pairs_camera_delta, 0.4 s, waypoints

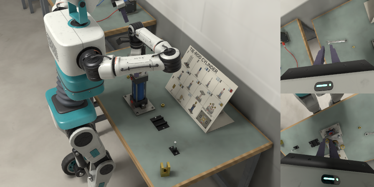R -18 -106 1709, 0 76 65, 7 -65 76, 16. L -89 -461 2028, 24 56 79, 28 74 -61, 23. Base. Camera 1278, 1 -76 -65

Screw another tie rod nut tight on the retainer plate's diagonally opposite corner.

R: position x=-1 y=-1 z=+0 rotation rx=-0.2 ry=+37.3 rz=+32.0 grip=-16 | L: position x=+0 y=-1 z=+0 | base forward=+0 left=+0 turn_left=+0.0
